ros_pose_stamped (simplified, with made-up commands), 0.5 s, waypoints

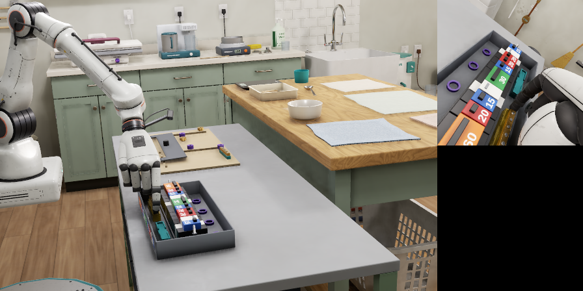R 459 -435 51, 3 0 -100, 2 -100 0, 57, tips 22 14 177, 21 122 178, 9 64 89, -14 61 80, -31 59 73. Base. Camera 339 -1883 605, 20 94 -27, 97 -23 -5
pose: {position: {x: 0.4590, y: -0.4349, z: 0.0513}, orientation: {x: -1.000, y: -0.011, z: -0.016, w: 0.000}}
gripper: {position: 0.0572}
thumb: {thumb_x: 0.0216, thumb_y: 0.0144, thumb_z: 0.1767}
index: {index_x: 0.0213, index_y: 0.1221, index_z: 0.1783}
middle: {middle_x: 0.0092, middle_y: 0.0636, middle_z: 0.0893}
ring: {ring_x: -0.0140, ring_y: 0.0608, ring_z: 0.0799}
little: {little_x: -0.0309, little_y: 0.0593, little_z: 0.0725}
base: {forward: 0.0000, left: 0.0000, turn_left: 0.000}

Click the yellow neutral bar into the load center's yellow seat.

pose: {position: {x: 0.4575, y: -0.4336, z: 0.0402}, orientation: {x: -1.000, y: -0.011, z: -0.014, w: 0.004}}
gripper: {position: 0.0426}
thumb: {thumb_x: 0.0220, thumb_y: 0.0246, thumb_z: 0.1764}
index: {index_x: 0.0218, index_y: 0.1125, index_z: 0.1781}
middle: {middle_x: 0.0093, middle_y: 0.0629, middle_z: 0.0900}
ring: {ring_x: -0.0141, ring_y: 0.0608, ring_z: 0.0798}
little: {little_x: -0.0304, little_y: 0.0592, little_z: 0.0725}
base: {forward: 0.0001, left: 0.0000, turn_left: 0.000}
